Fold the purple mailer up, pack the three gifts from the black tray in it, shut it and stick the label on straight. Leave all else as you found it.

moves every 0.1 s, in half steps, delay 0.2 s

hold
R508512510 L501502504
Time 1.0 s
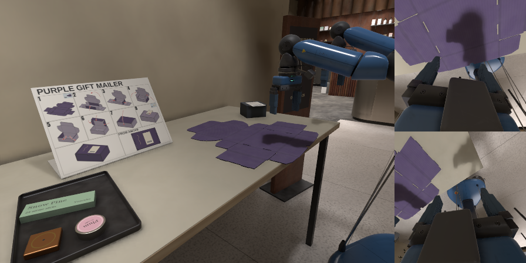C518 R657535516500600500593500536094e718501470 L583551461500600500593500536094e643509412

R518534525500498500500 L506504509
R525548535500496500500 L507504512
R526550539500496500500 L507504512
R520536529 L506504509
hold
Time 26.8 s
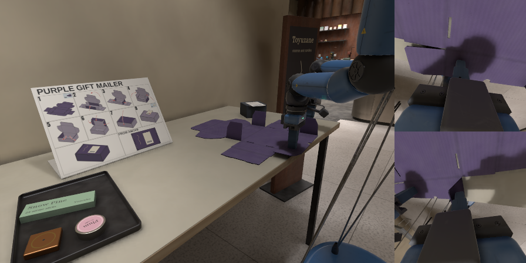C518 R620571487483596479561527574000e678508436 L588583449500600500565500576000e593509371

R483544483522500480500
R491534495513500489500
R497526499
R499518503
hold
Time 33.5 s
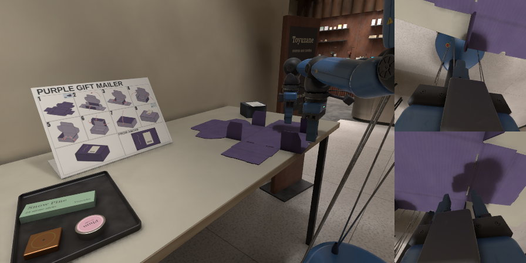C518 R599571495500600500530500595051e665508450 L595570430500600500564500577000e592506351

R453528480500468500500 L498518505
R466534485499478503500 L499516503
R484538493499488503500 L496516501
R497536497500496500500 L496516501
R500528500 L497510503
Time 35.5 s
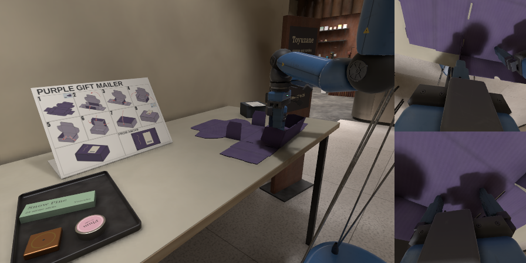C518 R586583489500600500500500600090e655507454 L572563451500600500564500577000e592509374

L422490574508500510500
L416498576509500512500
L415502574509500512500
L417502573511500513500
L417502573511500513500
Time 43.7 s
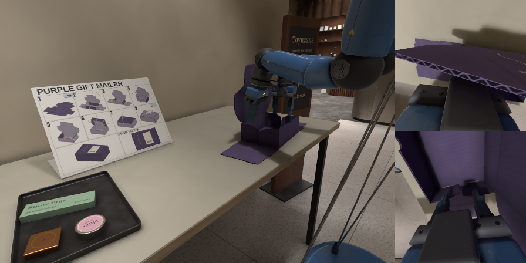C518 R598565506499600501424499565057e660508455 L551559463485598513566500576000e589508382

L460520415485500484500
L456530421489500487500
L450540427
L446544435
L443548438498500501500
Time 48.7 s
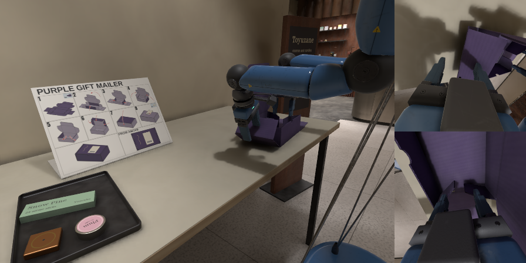C518 R599565506500600501424499565062e660508455 L550566450530588536557453568070e590509374

L516504519
L532506537
L534506543
L532504539498500501495
L533498541493500505500
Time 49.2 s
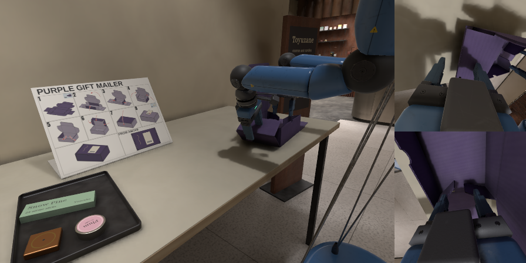C518 R599565506500600501424499565062e660508455 L554567455530588536556453568070e590509374

L531496541487500511486
L523506536485500521500
L514518525483500528482
L503530514482498531500
L497548508481496533494
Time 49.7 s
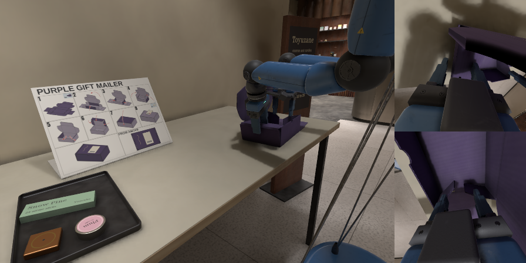C518 R599565506500600501424499564062e660508455 L562566464519594528561466572053e589508378

L491568506481496533500
R495506510497500499500 L495506510499500498500
L495508510500500494500
R495508510500500500500
hold
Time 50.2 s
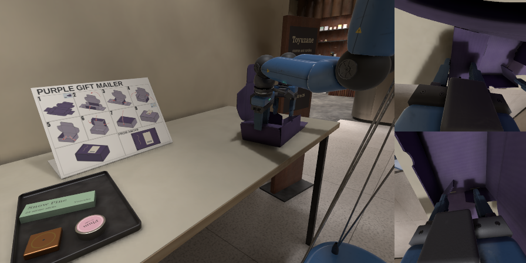C518 R599565506500600501423499564062e660507455 L563565465506598521564480574048e589508380

hold
L499506496
R501506497
R502514495501500504500
R503520492503502507500
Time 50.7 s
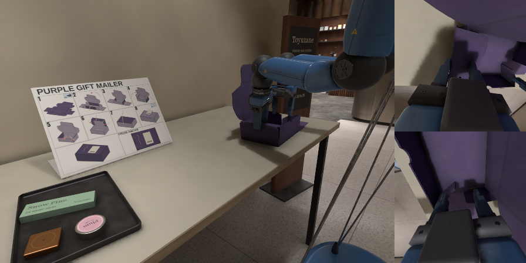C518 R598565507500600501423500564062e659508456 L562565467507597522564479574047e589508381

R505520491
hold
hold
hold
R505522496 L501508502499502503500
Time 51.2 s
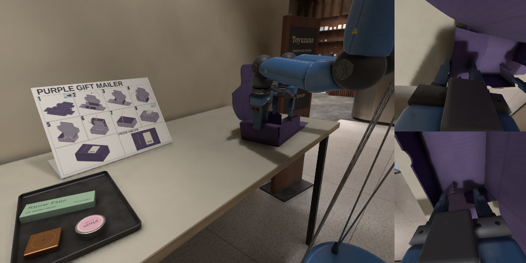C518 R598565506498600502424497565061e661508454 L562565467507597522564479574047e589508381

R505524496 L503510507499504503500
L507514512
L508518514
hold
R504526499 L501514504
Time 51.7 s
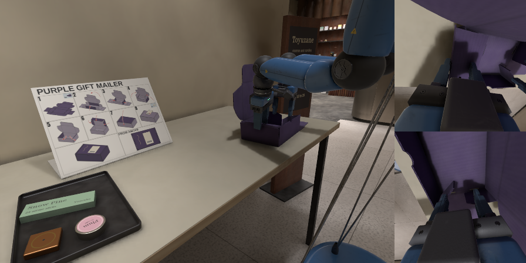C518 R598565506498600502424497565061e661508455 L563566468506597522565479573047e589508381

hold
L499512503
hold
L500510504
L500510506
L500518506497500503500
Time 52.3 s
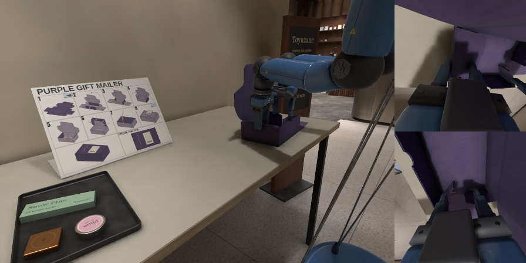C518 R598565506498600501424498565062e660508455 L564566469506597522565479573047e589508382

L500528504496500506500
L497528503496500506500
L496526500
hold
hold
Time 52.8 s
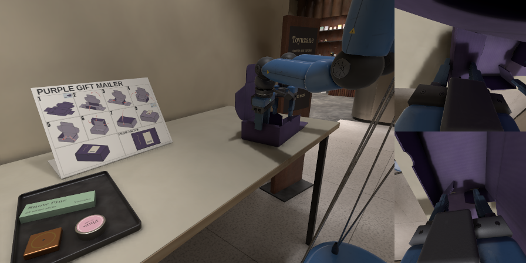C518 R598565505498600501424497565061e660508455 L564567470505597522566480573047e589508383

R504508500
R506492504503500501496
R511488523
R515494539501502504500
R512500530
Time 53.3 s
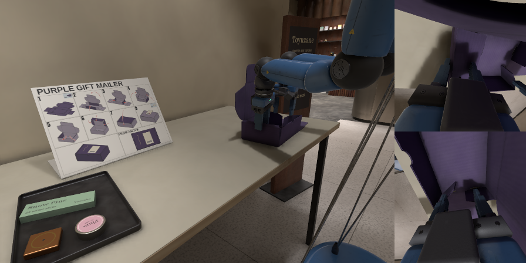C518 R599563506498600502424497565062e661508454 L564567470505597522566480572047e589508383

R503502514
hold
hold
hold
hold
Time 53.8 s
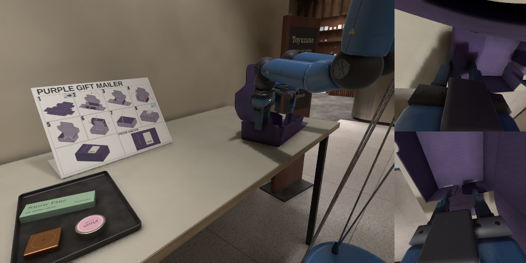C518 R602563511497600502424496565058e661508455 L564567470505597522566480572047e589508383

hold
hold
R495506504
hold
R495506504
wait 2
R506504500499500498500
R512506497499502496500
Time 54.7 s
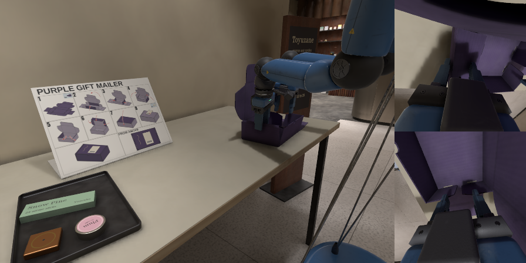C518 R601563511497600502424496565058e661508455 L564567470505597522566480572047e589508383

R509510501
R503516503
R496520506
R491522510
R495522509
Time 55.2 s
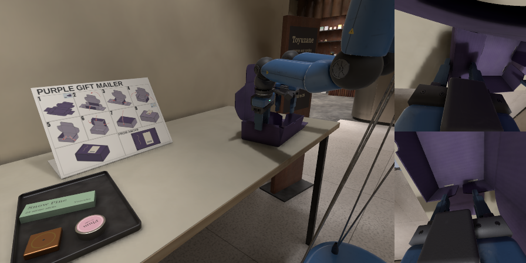C518 R602563511498600502425497566057e661508455 L564567470505597522566480572047e589508383

R500522504
R503524501
R504526499 L496522500
L495514498501500497500
R507524497497500499506 L495506498509500490500
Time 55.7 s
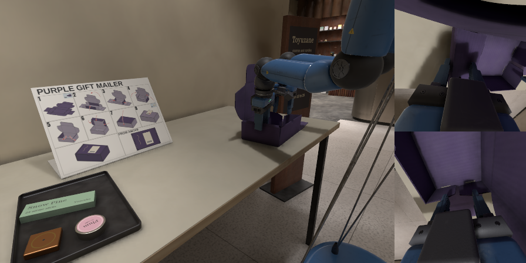C518 R600565513498600502425497566056e659507457 L564567470505597522566480572047e589508383

R507520497 L494500496516500485500
L495496498519502484500
L497496499513502490500
L499498503
L500500504500500500500
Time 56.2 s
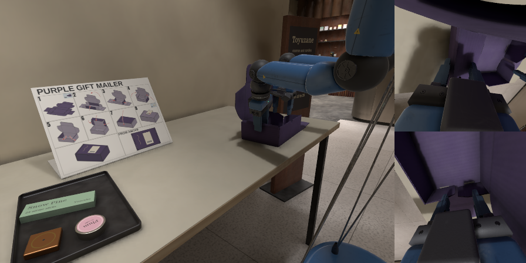C518 R600565513498600502425497566057e659507457 L564567469516593533564465569047e589508379

hold
hold
hold
L500496506499502498500
L502492510499504496500
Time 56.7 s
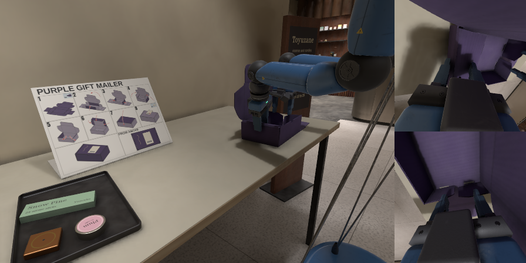C518 R600565513498600502425497566061e659507457 L564566469517592534563463568047e589508378

L501502508491502506500
L500518506484500515500
L501526504481498518500
L499524503483498517500
L499516503
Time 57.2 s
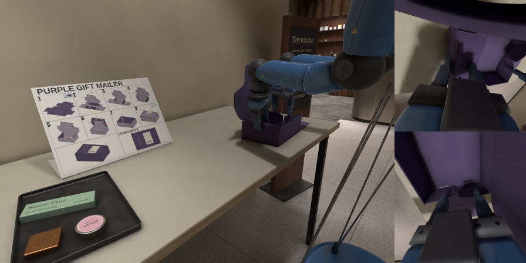C518 R600565513498600502425497566061e659507457 L564567470515595528566469569046e588508381

L499508503497500503500
hold
hold
L499512503497498508500
L497522503493498516500
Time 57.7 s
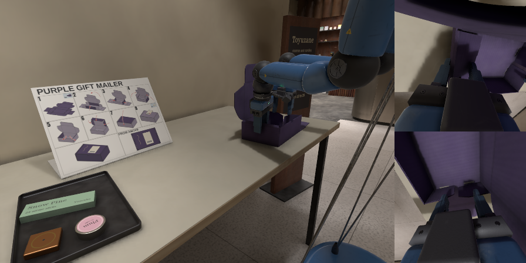C518 R600565513498600502425497566061e659507457 L564570470507598521567480571046e588508384

L497526503492498518500
L497528503492498518490
L494530500493498520500
L488532496497498519476
L486530493498498512500
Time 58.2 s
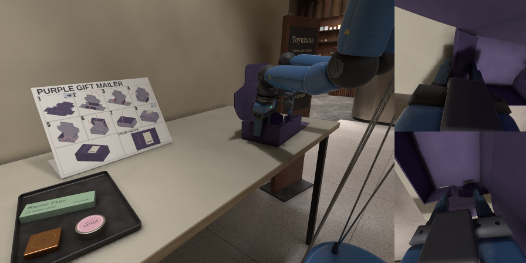C518 R600565513498600502425497566061e659507457 L563575471494599516568492573046e589507386

L487522490500498504475
L493514494
L497510499
hold
L497510499498500501494
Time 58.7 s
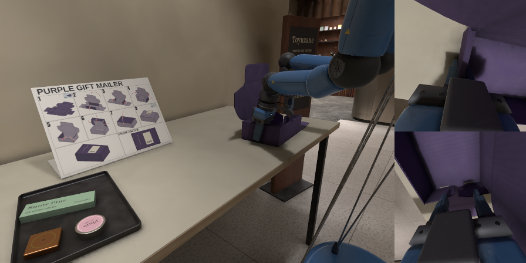C518 R600565513498600502425497566061e659507457 L561580469485598514567499574015e589507385

L498510501498500501504
hold
hold
hold
hold
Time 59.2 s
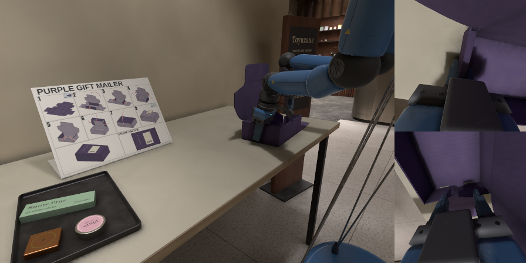C518 R600565513498600502425497566061e659507457 L560580469485598514567500574013e589507385

hold
hold
hold
hold
hold
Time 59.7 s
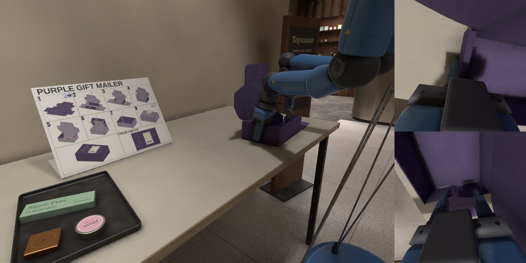C518 R600565513498600502425497566061e659507457 L560580468484598514567500574013e589507385

L497508503511500511500
L496508506520500522500
L494510507522500524500
L493512509518500519500
L491516510515500516500
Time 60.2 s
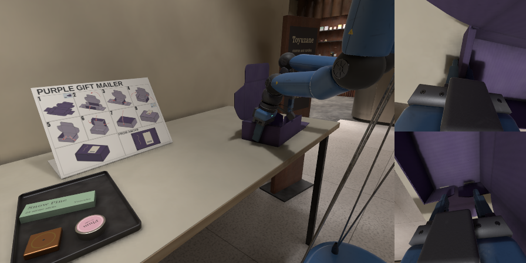C518 R600565513498600502425497566061e659507457 L560580469477595520567500574014e590508381

L491518510516500518500
L492522507515500516500
L494524507511500513490
hold
L495526504508500510510
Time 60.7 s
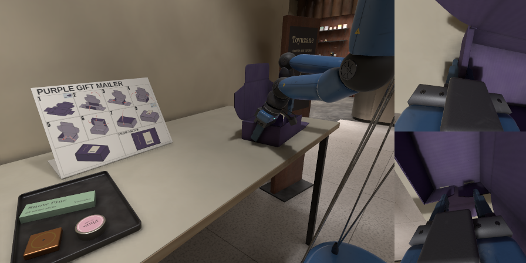C518 R600565513498600502425497566061e659507457 L558580470468590529567500575014e591508378

hold
L495526504507502508500
hold
L496524501505500507500
L499522498498498501500
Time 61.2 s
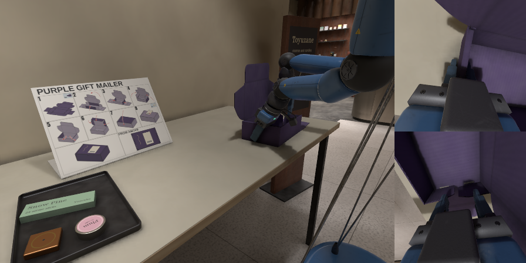C518 R600565513498600502425497566061e659507457 L558580471467589531567500574024e592508377

L502520495491498495500
L502516495495498498500
hold
hold
R508492499499502498460
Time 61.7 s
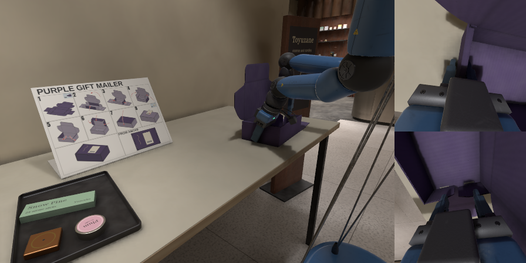C518 R600565513498600502425497566061e659507457 L559581470472592527568499574024e591508378

R512468502499506498460
R517466515500518500460
R524482523497530499460
R527496526497536499460
R528502528499538498467
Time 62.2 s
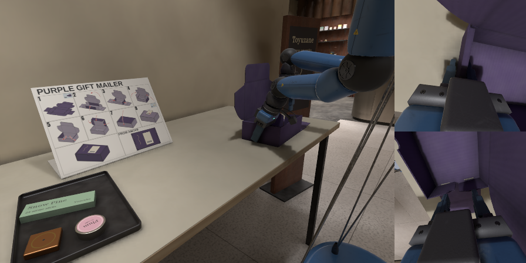C518 R603560514499600502430498571048e660508457 L559581470471592527567499574024e591508378

R530504527500538500500
R528504528500536500500
R527506526499536498500
R527506526497538499500
R528506528498536501500
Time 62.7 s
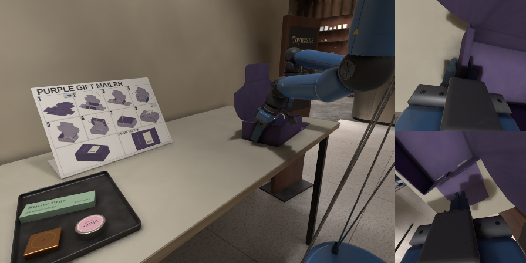C518 R611560521499600501459499591000e661507458 L559581470471592527567499574024e591508378

R528508528500536500500
R526512528499536498500
R526514528499538498500
R525516526500538500500
R525518526500536500500
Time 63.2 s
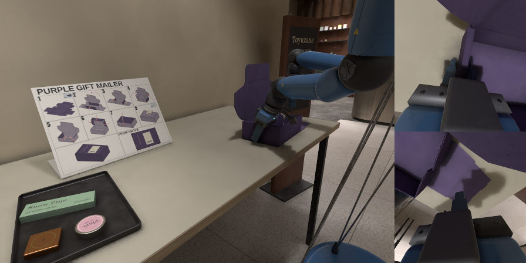C518 R618562528500600500493500600000e661507461 L559581470471592527567499574024e591508378

R526520528500536500500
R524520529502536499500
R524522529501536497500
R526524528500536500500
R525524526500538500500
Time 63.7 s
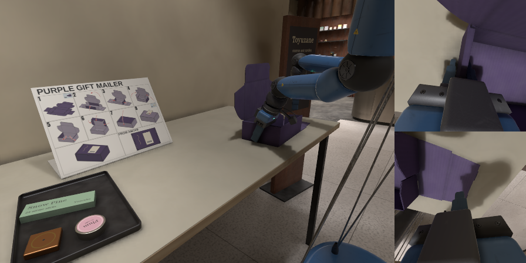C518 R625566536500600500528500596000e661506464 L559581470471592527567499574024e591508378

R524522527500538500500
R524522529500536500500
R524522527500534500500
R513514516500522500500
R504504505
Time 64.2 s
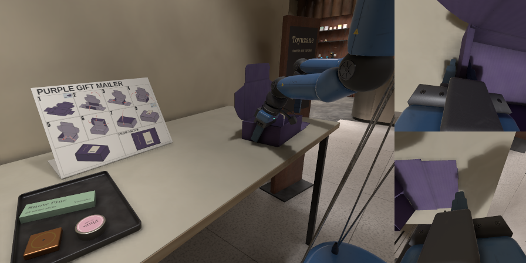C518 R632573543500600499560501580000e661505470 L559581470471592527567499574024e591508378

hold
hold
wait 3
R500500500
hold
hold
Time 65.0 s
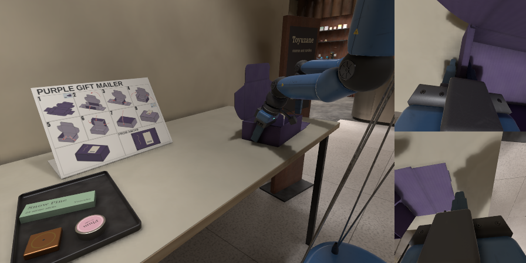C518 R634574545499600500567501574000e661505471 L559581470471592527567499574024e591508378

hold
R496526500499500498500
R492550497
R492548497
R494532496502500499500
R493518494
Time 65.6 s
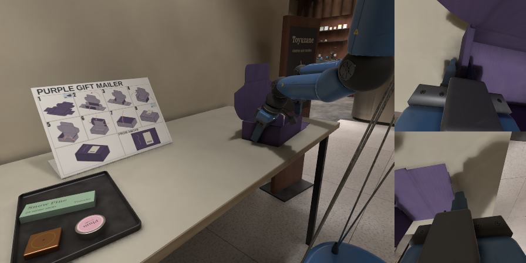C518 R634581544500600499567500574000e661504472 L559581470471592527567499574024e591508378

R491508495
R491506493
R493504492
R493496494
R494488496
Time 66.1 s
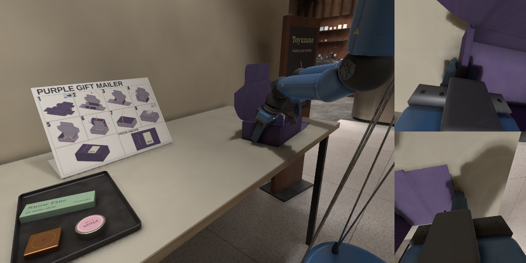C518 R632583543501600501568499574000e660504472 L559581470471592527567499574024e591508378

R493476492
R489466489
R484458482
R478454476
R470458469
